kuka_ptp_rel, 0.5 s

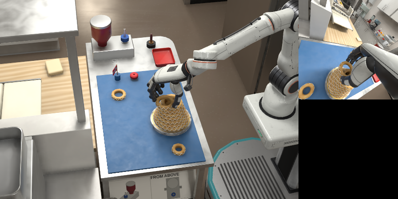R joints -14 3 102 -55 66 52, 632 42 1093, 3 -1 -100, 77 -64 3, 66, tips 21 21 177, 29 108 178, 5 108 178, -18 102 173, -39 105 155. Torso joints 472. Base. Camera 1013 1255 2384, -18 -68 -71, -97 24 1

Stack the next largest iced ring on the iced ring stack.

PTP_REL {A1 1.70, A2 -5.37, A3 8.79, A4 0.44, A5 -4.50, A6 2.34}
GRIP(51.2)
